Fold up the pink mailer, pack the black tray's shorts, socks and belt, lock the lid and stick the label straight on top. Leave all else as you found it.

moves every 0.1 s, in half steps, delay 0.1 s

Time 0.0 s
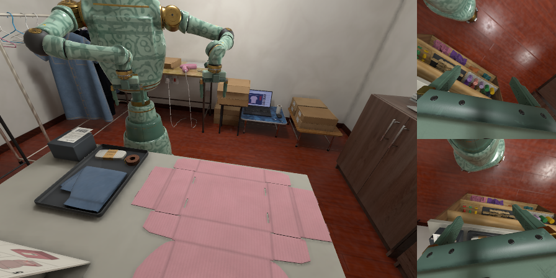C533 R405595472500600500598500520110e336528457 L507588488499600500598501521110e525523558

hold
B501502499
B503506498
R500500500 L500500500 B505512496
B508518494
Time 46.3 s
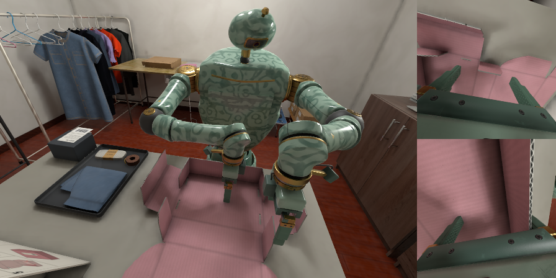C533 R521630371501600504519496598110e453579396 L541604323500600499482499402110e596562368

L500568497
L502560499
L502530513
L505494531
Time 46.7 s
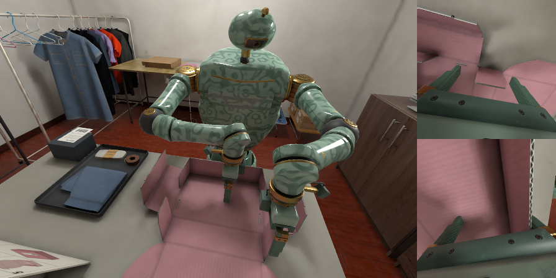C533 R521630371501600504519496598110e453579396 L541616323500600499482499402110e596570369

L507472547502500499500
L508466554
L507470560504500499500
L509482566
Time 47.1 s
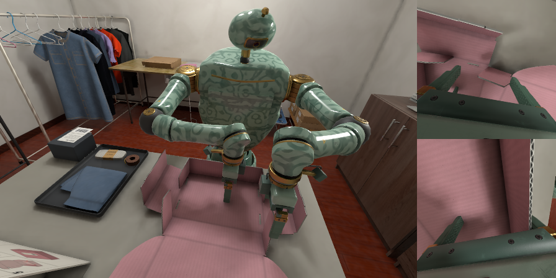C533 R521630371501600504519496598110e453579396 L543610332500600498482498402110e604568369

L509494566507500500500e534496505
L509504563507500500492
L507514557
L507524550507502500482
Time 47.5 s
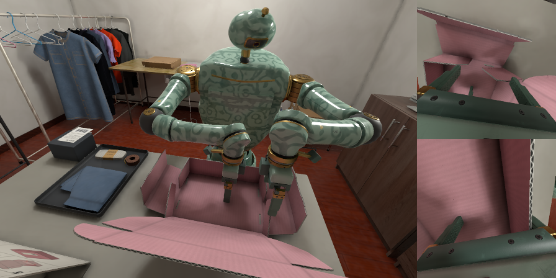C533 R521630371501600504519496598110e453579396 L545608345500600499482499402103e611566370

L505528541
L504530532506500498494
L503524518
L502516506
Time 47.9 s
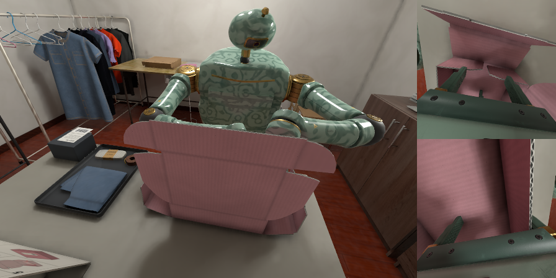C533 R521630371501600503519496598110e453579396 L546612353500600500482500402086e615567371

L502516499
L500522500
L500522497
hold
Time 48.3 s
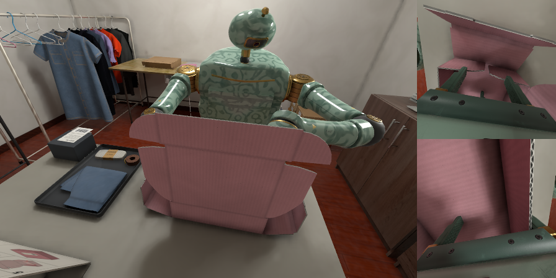C533 R521630371501600503519496598110e453579396 L546612354500600500482500402084e616568371

hold
R498480504
R496444508
R494416505
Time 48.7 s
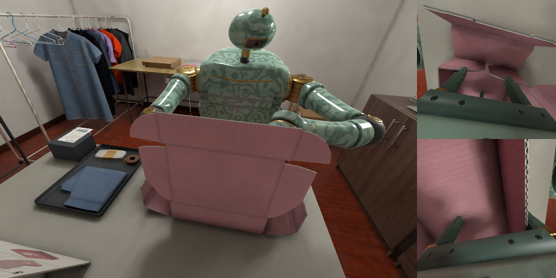C533 R520627372501600505519495598110e453578396 L546612354500600500482500402084e616568371

R490412503e489438496
R480416500503504498500e480442503
R465424496505512496500e466446510
R446434495509530488500
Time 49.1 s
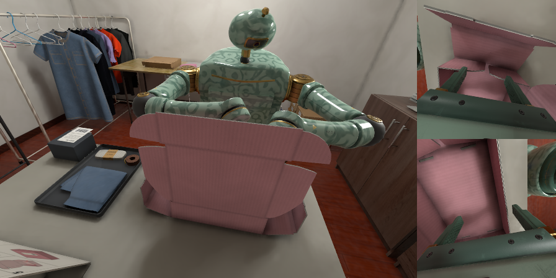C533 R517609373503600507521493598110e450565395 L546612354500600500482500402084e616568371

R435446493513550483500
R428452493516560481500
R425456493517564480500
R421462491516562478500
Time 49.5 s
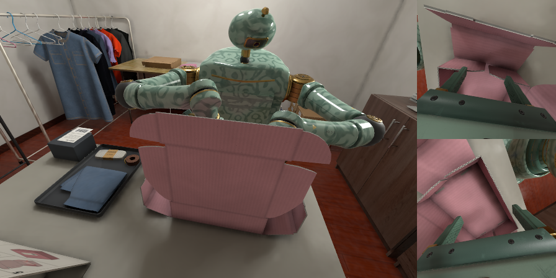C533 R503597372518598511553480583110e436557403 L546612354500600500482500402084e616568371

R418468490515562479500
R417474492515562479500
R417482492516562478500
R414494491517562480500
